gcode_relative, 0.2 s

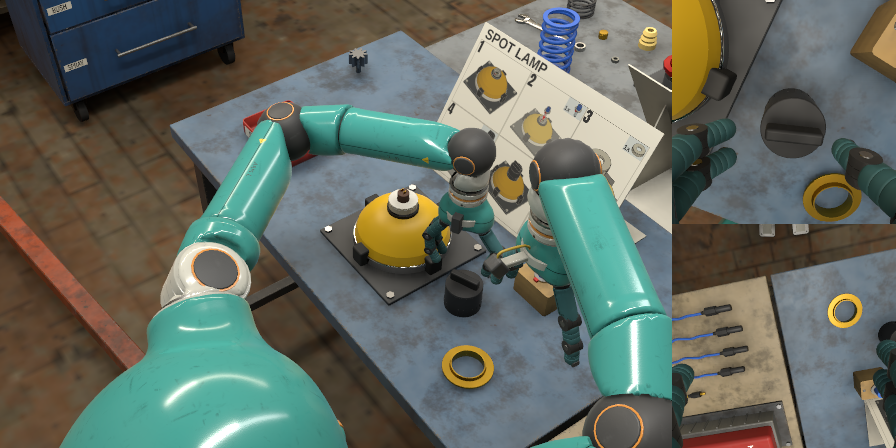R 439 -21 320, 0 0 -100, 0 100 0, 126, tips 0 -75 146, 12 74 147, -12 74 147. L 519 260 101, 1 -1 -100, 55 -83 1, 68, tips 0 43 145, 12 -42 146, -12 -42 146. Base. Camera -66 -562 1193, 28 65 -71, 90 -43 -3

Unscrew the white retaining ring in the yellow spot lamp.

T2 G91 G1 X-4.0 Y27.9 Z28.6 A-0.1 B0.0 C-22.6 S68.9
